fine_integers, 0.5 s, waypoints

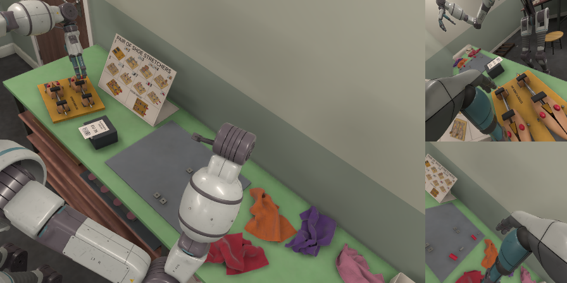R 465 -672 458, 0 0 -100, 100 0 0, 119, tips 21 -14 152, 33 130 154, 9 130 155. L 837 300 160, 0 0 -100, 51 86 0, 119, tips 21 14 152, 34 -130 153, 9 -130 154. Base. Camera -210 -835 1303, 64 22 -74, 45 -88 13
46517,-67208,45840,22206,22213,26,11900,2134,-1364,15189,3337,13014,15351,868,13025,15452,83660,30042,15998,-8323,-30284,18,11900,2118,1355,15190,3397,-12992,15347,878,-13000,15431,0,0,0

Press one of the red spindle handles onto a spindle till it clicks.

48148,-66872,44974,22256,22165,24,10820,2135,-500,15294,3385,11903,15456,882,12144,15451,83653,30042,15680,-8324,-30283,19,10655,2117,486,15296,3395,-11721,15445,877,-12036,15428,0,-1,2
